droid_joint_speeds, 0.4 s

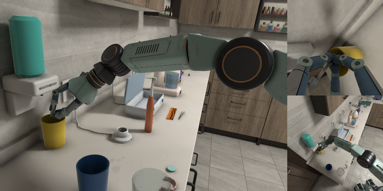R joints -29 63 33 37 45 131, 657 509 952, 25 68 -68, -46 -54 -71, 5, tips 0 -15 146, 3 2 145, -12 7 147. Torso joints 246. Camera 3 549 1240, 84 -44 -33, -44 -90 7

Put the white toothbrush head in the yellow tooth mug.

[-0.01, 0.02, -0.08, -0.13, 0.08, 0.28, 1.00, 0.000, 0.000, 0.000, 0.000, 0.000, 0.000, 0.000, 0.000, 0.000, 0.000]
